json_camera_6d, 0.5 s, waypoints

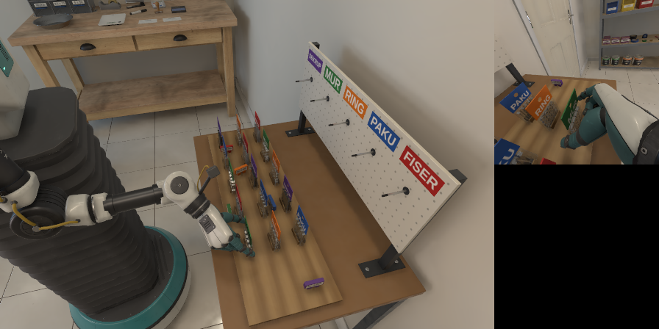R -2 192 712, 69 37 62, 24 69 -68, 59, tips 15 -4 124, 15 97 126, 6 43 74, -10 40 66, -22 39 59. Base. Camera 716, -1 -70 -71
{"arm": {"position": [-0.002, 0.192, 0.712], "rotation": [0.683, -0.617, -0.391, 0.236, 0.693, -0.682], "gripper": 0.059, "thumb": [0.015, -0.004, 0.124], "index": [0.015, 0.097, 0.126], "middle": [0.006, 0.043, 0.074], "ring": [-0.010, 0.040, 0.066], "little": [-0.022, 0.039, 0.059]}, "base": [0.000, 0.000, 0.000]}

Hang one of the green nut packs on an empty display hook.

{"arm": {"position": [-0.002, 0.194, 0.713], "rotation": [0.685, -0.618, -0.387, 0.237, 0.690, -0.684], "gripper": 0.040, "thumb": [0.015, 0.009, 0.125], "index": [0.015, 0.085, 0.126], "middle": [0.006, 0.044, 0.074], "ring": [-0.010, 0.040, 0.066], "little": [-0.021, 0.039, 0.060]}, "base": [0.000, 0.000, 0.001]}
